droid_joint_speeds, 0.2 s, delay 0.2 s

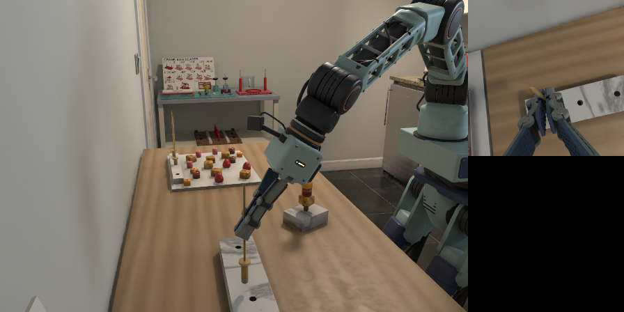R joints -46 56 -16 59 -11 42 47, 684 400 168, 52 -1 -85, -2 -100 1, 3. Torso joints 405. Base. Camera 796 1021 504, -14 -94 -31, -99 15 -1

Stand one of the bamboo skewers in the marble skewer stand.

[-0.01, 0.06, 0.00, -0.11, 0.00, 0.06, 0.02, 1.00, 0.000, 0.000, 0.000, 0.00]
